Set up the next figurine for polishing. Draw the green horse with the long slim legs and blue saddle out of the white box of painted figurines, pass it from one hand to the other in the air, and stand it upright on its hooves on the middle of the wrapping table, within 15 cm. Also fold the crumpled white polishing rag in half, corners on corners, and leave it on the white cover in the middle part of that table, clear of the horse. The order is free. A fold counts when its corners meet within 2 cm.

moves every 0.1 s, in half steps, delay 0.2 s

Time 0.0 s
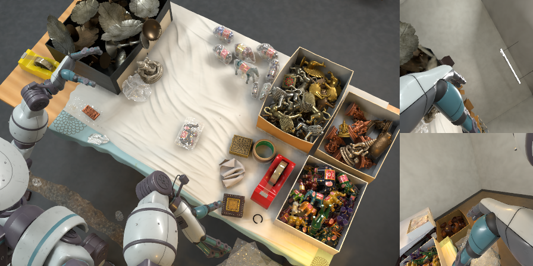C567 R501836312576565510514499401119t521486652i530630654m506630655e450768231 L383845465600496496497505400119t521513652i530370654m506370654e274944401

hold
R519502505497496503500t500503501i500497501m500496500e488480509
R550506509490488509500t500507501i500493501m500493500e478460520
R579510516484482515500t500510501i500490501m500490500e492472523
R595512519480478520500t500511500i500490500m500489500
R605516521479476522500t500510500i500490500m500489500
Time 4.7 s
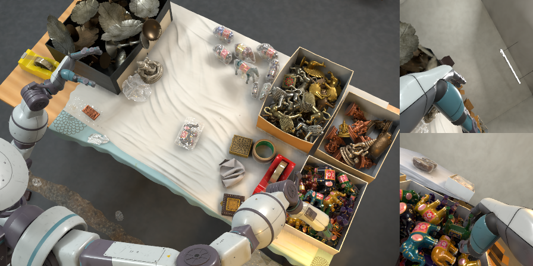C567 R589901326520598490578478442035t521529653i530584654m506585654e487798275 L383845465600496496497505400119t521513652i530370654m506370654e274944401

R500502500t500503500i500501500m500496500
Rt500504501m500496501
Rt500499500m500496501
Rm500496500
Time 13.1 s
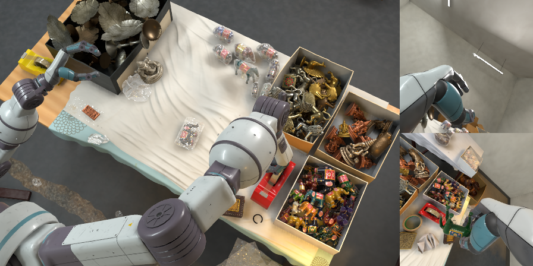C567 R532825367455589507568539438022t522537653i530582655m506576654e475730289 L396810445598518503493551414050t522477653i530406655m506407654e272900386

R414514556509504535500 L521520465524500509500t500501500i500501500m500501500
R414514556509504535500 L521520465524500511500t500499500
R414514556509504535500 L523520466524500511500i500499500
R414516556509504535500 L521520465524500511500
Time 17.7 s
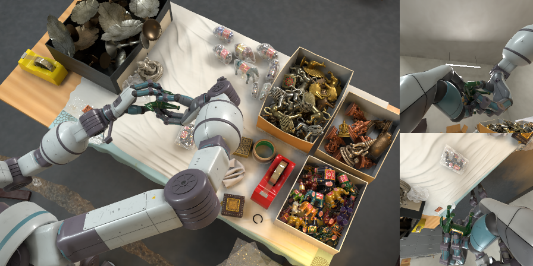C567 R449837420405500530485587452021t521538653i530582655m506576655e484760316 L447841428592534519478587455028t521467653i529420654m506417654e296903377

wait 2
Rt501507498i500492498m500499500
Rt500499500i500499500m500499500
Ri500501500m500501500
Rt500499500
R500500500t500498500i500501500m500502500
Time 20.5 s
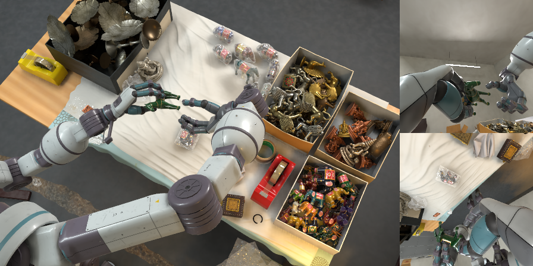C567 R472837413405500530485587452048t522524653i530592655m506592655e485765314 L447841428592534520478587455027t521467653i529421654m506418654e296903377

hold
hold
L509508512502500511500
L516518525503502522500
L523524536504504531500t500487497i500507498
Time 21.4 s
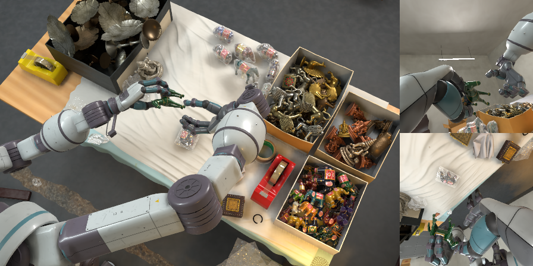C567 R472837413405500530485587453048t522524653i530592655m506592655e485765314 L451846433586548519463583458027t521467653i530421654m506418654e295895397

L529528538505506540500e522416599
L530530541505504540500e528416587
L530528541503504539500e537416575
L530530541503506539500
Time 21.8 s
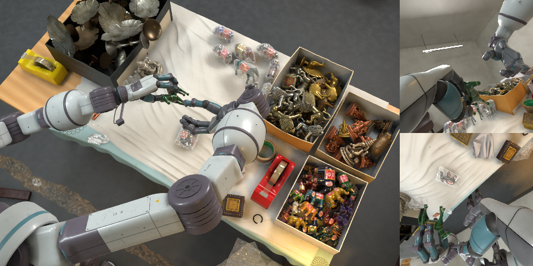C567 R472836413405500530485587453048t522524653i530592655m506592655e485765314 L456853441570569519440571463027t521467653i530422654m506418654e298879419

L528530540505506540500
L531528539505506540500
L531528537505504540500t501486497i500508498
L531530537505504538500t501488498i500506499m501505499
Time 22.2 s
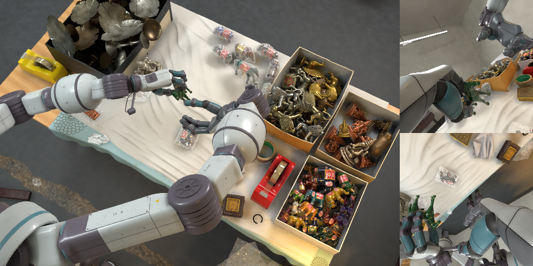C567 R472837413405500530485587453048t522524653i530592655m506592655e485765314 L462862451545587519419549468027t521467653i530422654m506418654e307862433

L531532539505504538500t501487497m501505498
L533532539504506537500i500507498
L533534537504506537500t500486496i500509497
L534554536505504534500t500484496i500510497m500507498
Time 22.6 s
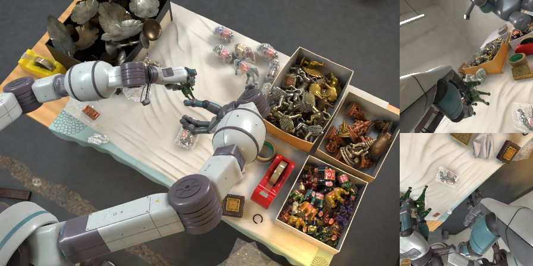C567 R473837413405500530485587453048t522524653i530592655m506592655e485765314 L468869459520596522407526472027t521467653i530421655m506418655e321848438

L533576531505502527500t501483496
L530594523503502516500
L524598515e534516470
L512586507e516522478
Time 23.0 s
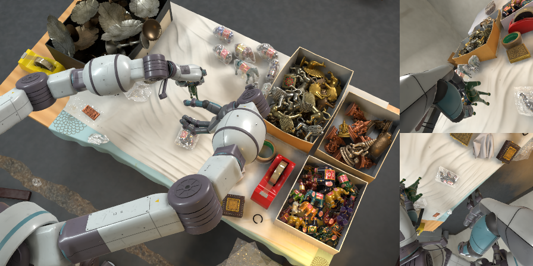C567 R472837413405500530485587453048t522524653i530592655m506592655e485765314 L474881467497597524403503476027t521466653i530421655m506418654e338838434

L506562502
L503532499
Lt501486497i499508498m500506498
Lt500489497i499506498m500505498
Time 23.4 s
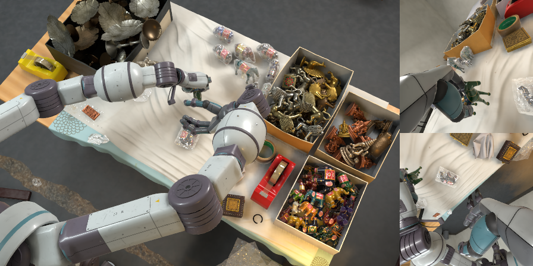C567 R473837413405500530485587453048t522524653i530592655m506592655e485765314 L477898469494597524403500476027t521466653i530421655m506418654e343841429

hold
L498502499i500507498
L498506499
L500510500
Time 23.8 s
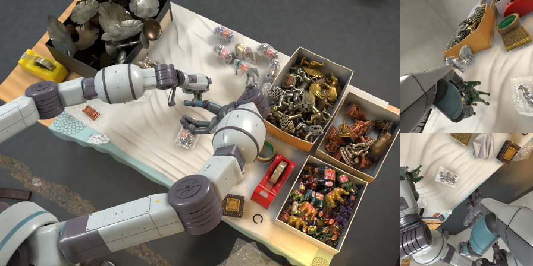C567 R473837413405500530485587453048t522524653i530592655m506592655e485765314 L477900469495597524403501476027t521467653i529421655m506418654e343842428

L500514500
L500514500
L500514500
L500512500
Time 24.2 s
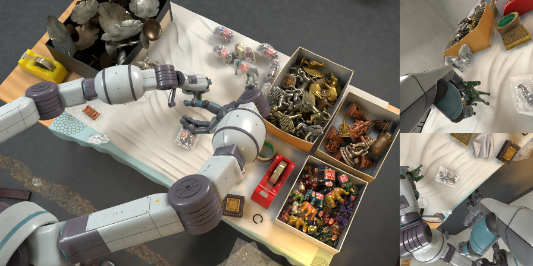C567 R472837413405500530485587453048t522524653i530592655m506592655e485765314 L477902469495597524403501476027t521467653i530421655m506418654e343843428

hold
L500502500
hold
hold
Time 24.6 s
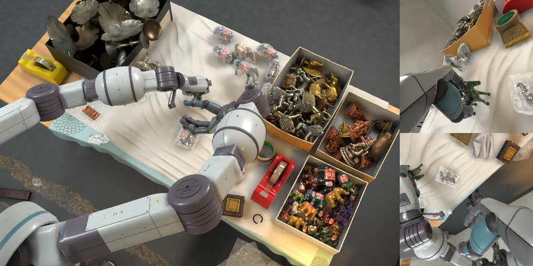C567 R472836413405500530485587453048t522524653i530592655m506592655e485765314 L477904469495597525403501476027t521467653i530421654m506418654e343843427

Lt500494499i500503499m500503499
Lt500499500i500500501m500500501
Lt500501500i500499500m500499500
hold
L500502500t500501499i500499499m500499499
Lt500501500i500499500m500498500
Lt500505500i500495500m500494500
Lt500508500i500489500m500492500
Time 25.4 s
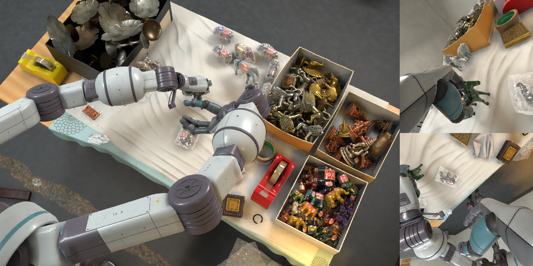C567 R473837413405500530485587453048t522524653i530592655m506592655e485765314 L477905469495597524403501476031t521469653i530419654m506416654e344844427

Lt500511500i500487500m500490500
Lt500507500i500490500
hold
hold
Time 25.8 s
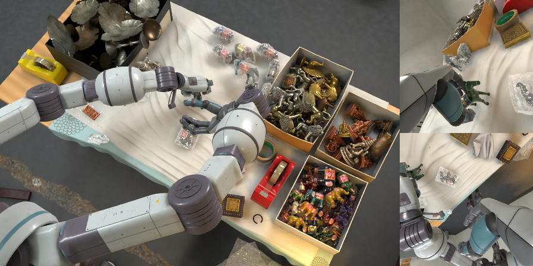C567 R472836413405500530485587453048t522524653i530592655m506592655e485765314 L477904469495597524403501476050t521478653i530408655m506407654e343844427

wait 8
L501484496
L502456488
L504428482
L504412478
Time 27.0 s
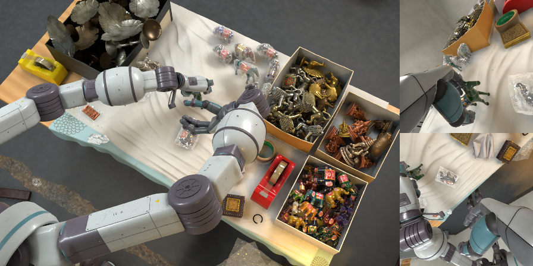C567 R473837413405500530485587453048t522524653i530592655m506592655e485765314 L477904469495597524403501476055t521480653i530405655m506404654e343843427

L494406475496496499500e487472525
L477410468494490494500e468482531
L456430469489486490500e444508531
L434458470484480486500e423534525
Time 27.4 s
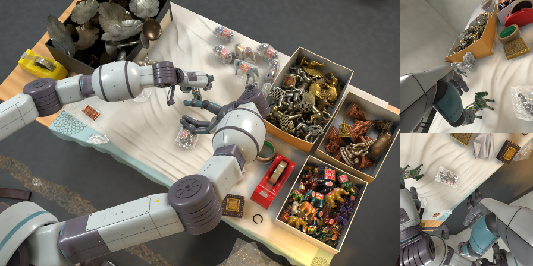C567 R473836413405500530485587453048t522524653i530592655m506592655e485765314 L477886464496597524403502475055t521480653i530405655m506404654e342839431

L422480474479476482500
L420488475480476480500
L420490473479476482500
L418492473479476482500
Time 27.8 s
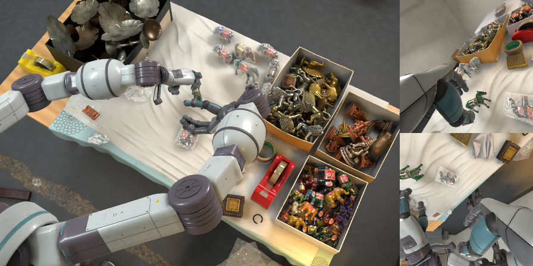C567 R473837412405500530485587453048t522524653i530592655m506592655e485765314 L466875457504599514408509462055t521480653i530405655m506404654e327844437

L418490473481476482500
R500500500 L418492473481476482500
L421490472480476480500e416548485
L419492471479476482500
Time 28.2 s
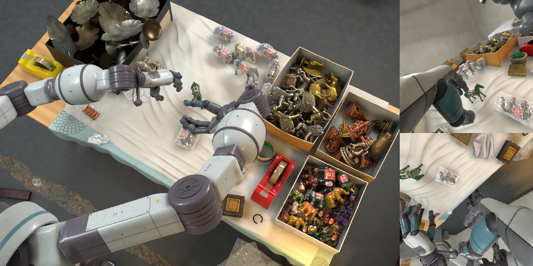C567 R473837413405500530485587453048t522524653i530592655m506592655e485765314 L449873451517599502418515445055t521480653i530405655m506404654e308856437

L418492473481476482500
L419494471481476482500
L419494471480476480500
L419492471480476480500
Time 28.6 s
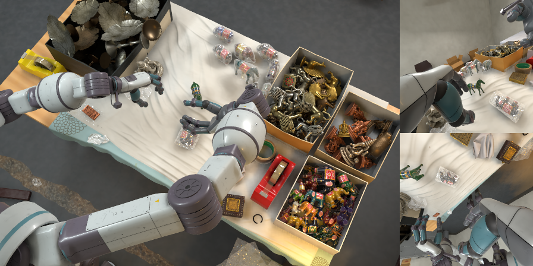C567 R473837413405500530485587453048t522524653i530592655m506592655e485765314 L433870445531595493431518430055t521480653i530405655m506404654e291867432

L425492473481478482500e424534462
L434494476484480486500
L455498484489486490500
L479502493
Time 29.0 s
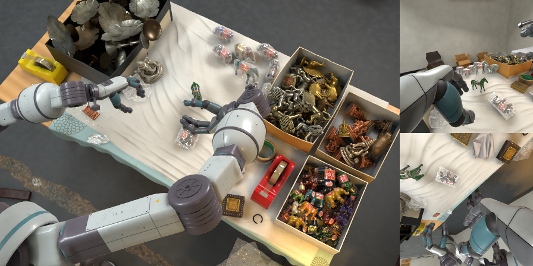C567 R472836413405500530485587453048t522524653i530592655m506592655e485765314 L417868439546588487447516417055t521480653i530405655m506404654e274876424

L496502499
hold
hold
hold
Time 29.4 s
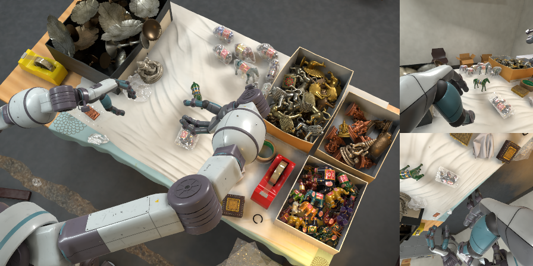C567 R472836413405500530485587453048t522524653i530592655m506592655e485765314 L411867437551585486453514413055t521480653i530405655m506404654e268878420

hold
Rt499496501i499506501m500495497
Rt499485502i496518502m501479484
Rt500476501i494528500m502464460
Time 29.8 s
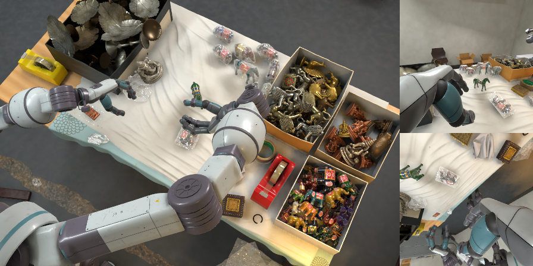C567 R472837413405500530485587453048t522524653i530592655m506592655e485765314 L411867437551585486453514413055t521480653i530405655m506404654e268878420

Rt500468498i493527498m502470450
Ri495518497m502485457
Rt500486497i497510497m501497482
Rm501498492
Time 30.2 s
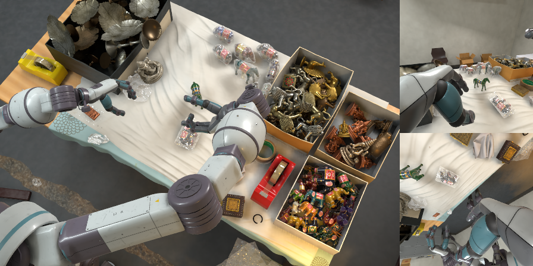C567 R473837413405500530485587453062t521506655i525615656m507562627e485765314 L412867437551585486453514413055t521480653i530405655m506404654e268878420

Rm500500496
hold
Rt500505501i500499500
R506498500498508499500t500508501i500495500
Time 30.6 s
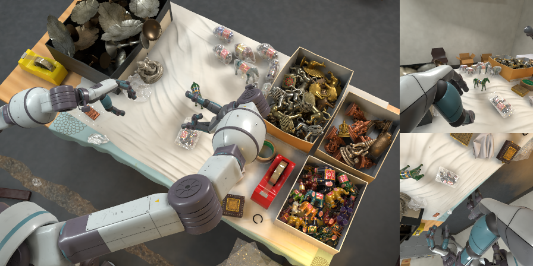C567 R472837413405500530485587453082t521487652i521626654m509554595e485765314 L412867437551585486453514413055t521480653i530405655m506404654e268878420

R516496502494516498500t500511501i500493500
R525496502494524498500t500511500i500493499
R531496503492530497500t500511500i500494498
R525498502494522498500t500511500i500493499
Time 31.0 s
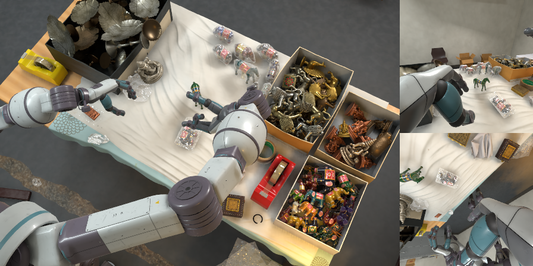C567 R474836413406501535483586452071t521495653i521618656m508555593e485764312 L412867437551585486453514413055t521480653i530405655m506404654e268878420

R510496501498510499500t500511500i500492500
Rt500511500i500490500
R500500500t500511500i500490500 L499500502
Rt500510500i500489500
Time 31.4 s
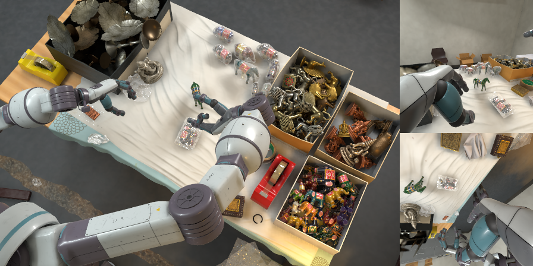C567 R479836414412504548477585452053t522508653i522609654m508555593e486763307 L412867437551585486453514413055t521480653i530405655m506404654e268878420

Rt500509500i500489500
Rt500509500i501489500
R504500501498504499500t500509500i501489500
R512500502498510499500t500508500i500495500
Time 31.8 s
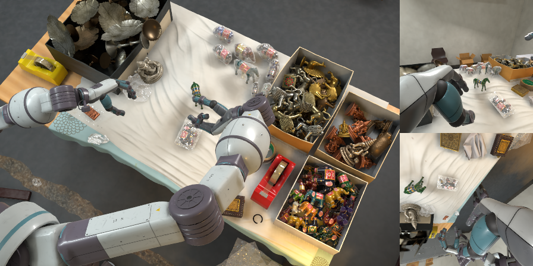C567 R479836414413504548477585452034t521521653i522596655m508555593e486763307 L412867437551585486453514413055t521480653i530405655m506404654e268878421

R520498503496518499500t500502500i500496500
R529496502496526501500t500502500 L501500498
R537492503493534502500t500502499i500496499m500500499
R546492502492540504500t500499500i500501500m500499500
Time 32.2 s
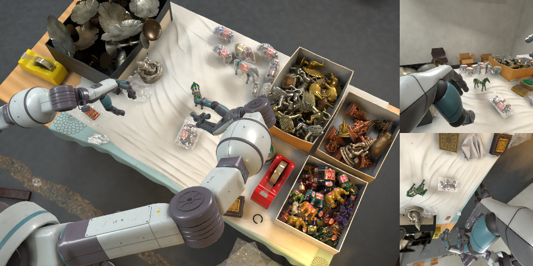C567 R480836415415504553475584452021t521529653i522587655m508555593e486763305 L411867437551585486453514413055t521480653i530405655m506404654e268878421

R555490501492546505500t500501500i500499500m500500501
R565490498490554509500t500506499i500495499m500500499
R571490492489560513500t501512498i502489498m500499496
R577490487487564519500t500499500i500502500m500501500 L500500500
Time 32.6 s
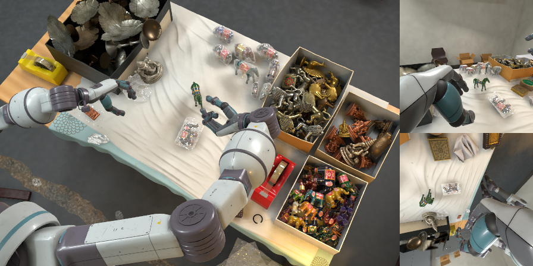C567 R491834417434506575459581457020t521530653i523585654m508554593e487761295 L412867437551585486453514413055t521480653i530405655m506404654e268879420

R586490480487570525500t500496501i499505501m500500502
R590492473489574530500
R593496465492576535500m500500501
R592502457493578542500t500499500
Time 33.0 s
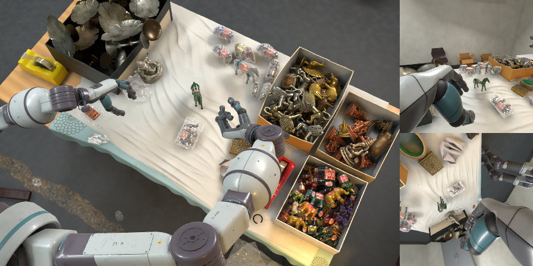C567 R506832416467508594437572472012t522536652i524581654m508554591e487761281 L412867437551585486453514413055t521480653i530405655m506404654e268879420

R591508448494580551500e492536410
R586516439499580557500e489540411
R577524432501580562500e486542414
R567530431504578567500e485550418
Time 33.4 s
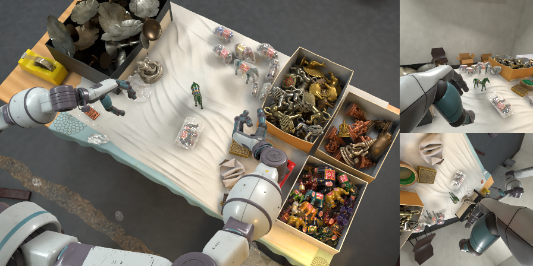C567 R530832407525515596412545516018t522531653i523585654m509554593e486766263 L412867437551585486453514413055t521480653i530405655m506404654e268879420

R553542430508576571500
R542550430512574572500
R526560433513572575500
R513564439516568574500
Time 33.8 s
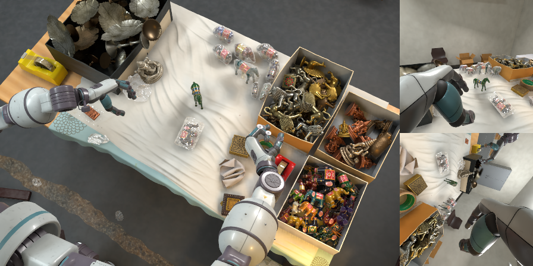C567 R546839393561535571424503565018t521531653i523585654m509554593e483776247 L412867437551585486453514413055t521480653i530405655m506404654e268878420

R500568447518564574500
R486572455519562573500
R475570463517558570500
R463570472520560573500e477586468
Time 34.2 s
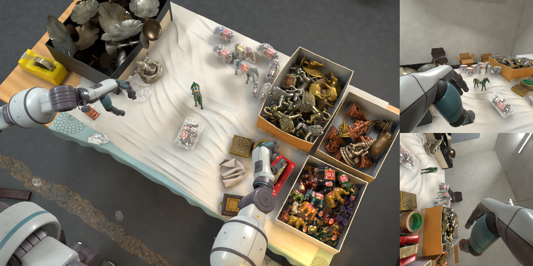C567 R550854379562565544473465589018t521531653i523585654m509554593e479789236 L411867437551585486453514413055t521480653i530405655m506404654e268878420

R457572478518556568500e479578475
R456558486516548557500e482568485
R451556493513542552500e483564489
R452550498513538547500e485558495
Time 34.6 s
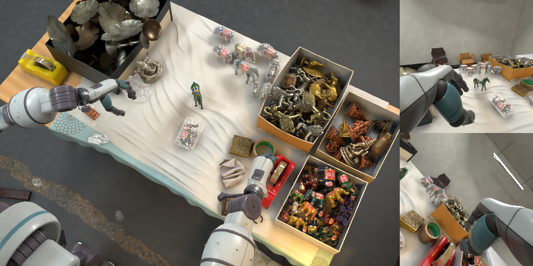C567 R543869372538586534530454584018t521531653i523585654m509554593e475804229 L411867437551585486453514413055t521480653i530405655m506404654e268879420

R455542501510532542500
R456536503508528537500
R462528505506524532500e490536503
R466524505506520525500e494524504
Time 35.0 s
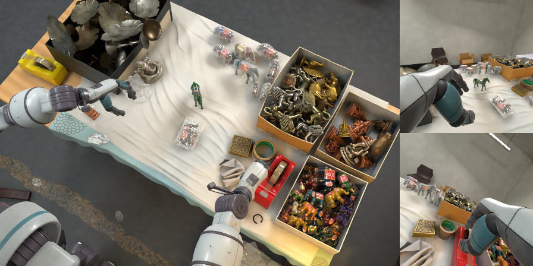C567 R534878372518592534563463568018t521531653i523585654m509554593e472816228 L412867437551585486453514413055t521480653i530405655m506404654e268879421

R475516504504514518500e496516501
R483514500502508513500
R491504501500504506500
hold
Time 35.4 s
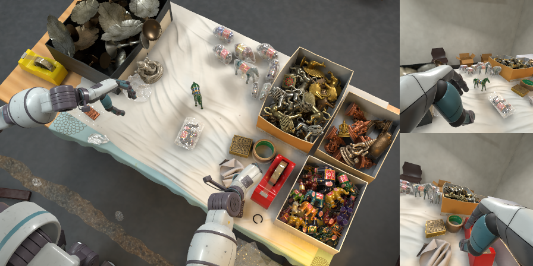C567 R525884373503593537580475555018t521531653i523585654m509554593e470823228 L412867437551585486453514413055t521480653i530405655m506404654e268879420

hold
R500500500500500500500
hold
R497502501499498497500t500502500i500499500
R491508507496488494500t500504500i501496500
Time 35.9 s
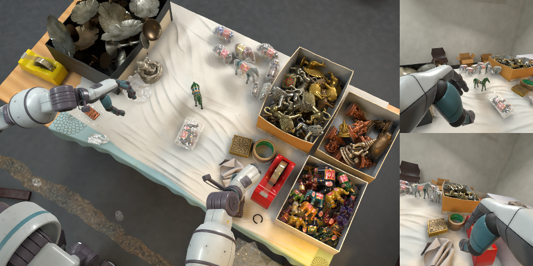C567 R524885373500593537582479552018t521531653i523585654m509554593e470824229 L412867437551585486453514413055t521480653i530405655m506404654e268879421

R484512515491478490500t500504500
R482514521488472485500t500504500i500496500
R479516524487470483500t500499500i499500500
R477520523486468485500t500504499i500496499m500500498
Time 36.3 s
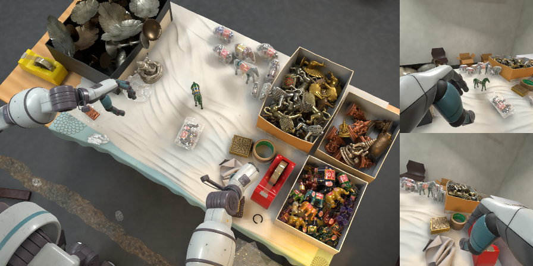C567 R522887374501594534577477559013t522534653i523582655m509554593e471822230 L412867437551585486453514413055t521480653i530405655m506404654e268879420

R475518523485468484500t500501500i500499500m500500499
R475518521485468482500t500502500i500498500
R475520523486466485500t500507498i501493498m500500498
R475520523486466485500t500500501i500500501m500500501
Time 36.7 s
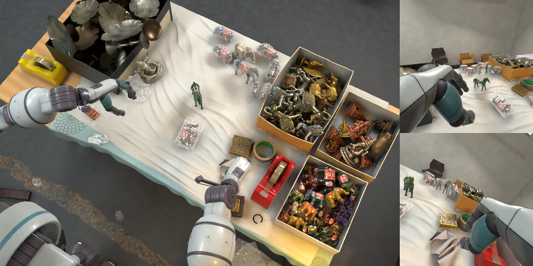C567 R517891379507597525559476577009t522537653i523579654m509554592e474821235 L412867437551585486453514413055t521480653i530405655m506404654e268879421

R475518523486468485500t500502500i500499500m500500501
R473520522486468485500t499495501i499505501m500500502
R475520523486468485500t500498500i500501500
R475520523486468485500
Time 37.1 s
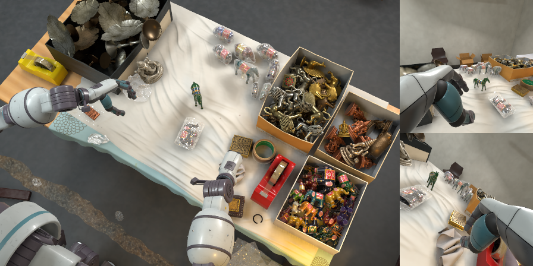C567 R512895383515597517536478591007t522539653i523578655m509554592e476823239 L412867437551585486453514413055t521480653i530405655m506404654e268879421

R475520523486468485500
R474520520485468484500
R474520520485468482500
R473520522487468483500
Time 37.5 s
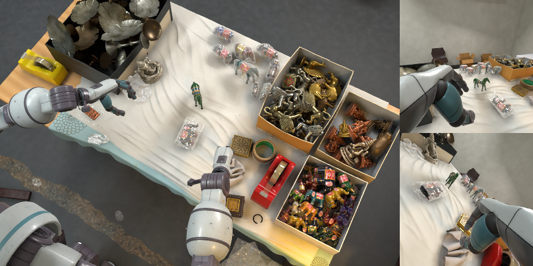C567 R508899388524596512511485598009t521537653i524579655m509554593e477827245 L412867437551585486453514413055t521480653i530405655m506404654e268879421

R475522521486468485500
R478528520486470486500
R486538516489476490500
R496544511494486494500
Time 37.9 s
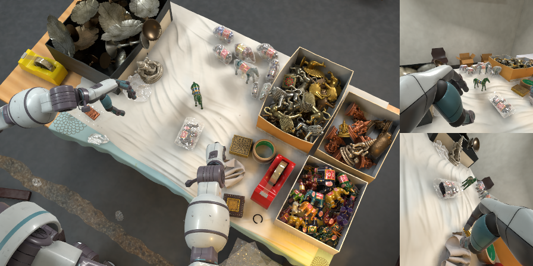C567 R503903392534594509487496599009t521537653i524579655m509554593e477831251 L412867437551585486453514413055t521480653i530405655m506404654e268879421

R504546506
R508544503
R506538502
R504522501
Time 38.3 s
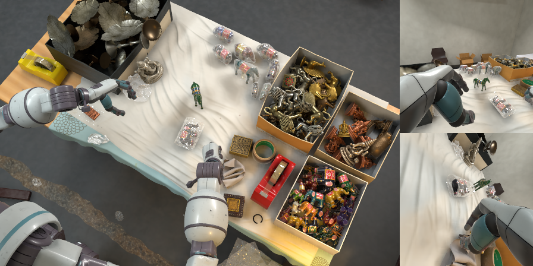C567 R501911395538592508476502597009t521537653i524579655m509554593e477836256 L412867437551585486453514413055t521480653i530405655m506404654e268879421

hold
Ri500502501
hold
Ri500503501 Li500499500
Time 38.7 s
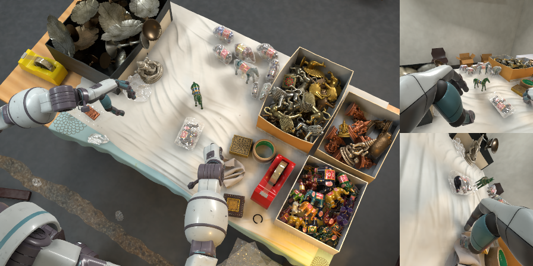C567 R502915395538592509476501597008t521537653i524577654m509554593e476838257 L411867437551585486453514413055t521480653i530405655m506404654e268879420

Ri499504501 Lt500505501i499493501m500508496
Lt500516502i496481502m501526482
Lt501525501i494476500m502539458
Ri499505502 Lt501526499i493478498m502530449
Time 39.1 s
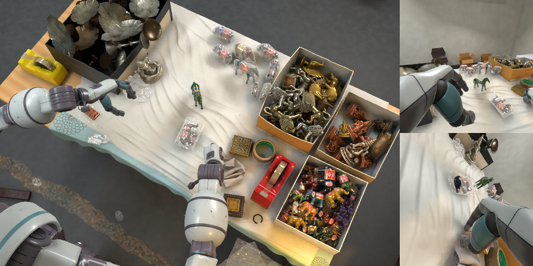C567 R502915395538592509476501597008t521537653i524577654m509554593e476838257 L411867437551585486453514413057t521482653i529400655m506409652e268879420

Lt500519497i495484496m502515460
Lm501503484
R503514499i499506501 Lm500501493
Li500496499m500500496
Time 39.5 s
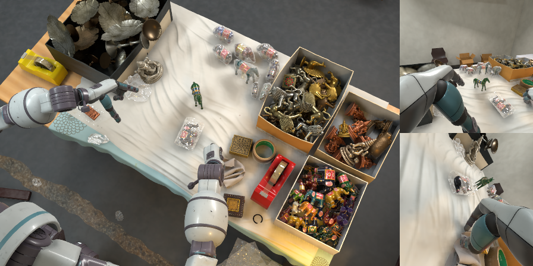C567 R502915395538592509476501597008t521537653i523577655m509554593e476838257 L411867437551585486453514413080t522509653i522374654m508445600e268879420

Lt500501500
Ri499507501
hold
R504510499t500502501i500499501 Lt500492502i500502501
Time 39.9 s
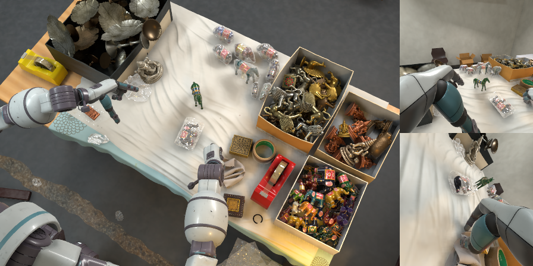C567 R502915395538592509476501597008t521537653i523577655m509554593e476838257 L411867437551585486453514413085t521514652i521372653m508446593e268879420

R506504500t500504501i500497501 Lt500488502i500506502
R508500503t500505500i501496500 Lt500487501i500509502
Rt500506500i501494500 Lt500490500i500510501
Rt500506500i501494500 Li500510500
